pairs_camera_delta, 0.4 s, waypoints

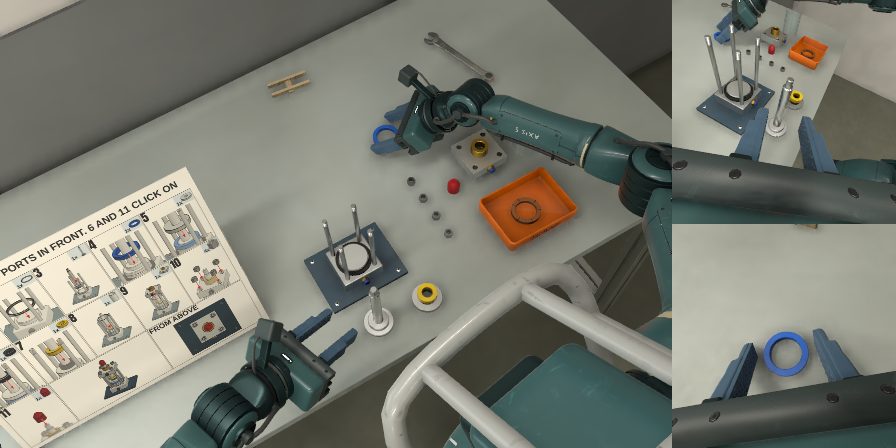R 91 -168 1222, -59 12 80, 37 -84 39, 64. L 0 144 921, 63 -39 67, 75 54 -38, 35. Base. Camera 1019, -11 -47 -88

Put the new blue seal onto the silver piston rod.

R: position x=-1 y=-1 z=-1 rotation rx=-0.5 ry=-0.1 rz=+0.1 grip=-40 | L: position x=+0 y=+0 z=+0 rotation rx=-0.1 ry=+0.4 rz=+0.6 | base forward=-1 left=+0 turn_left=+0.0
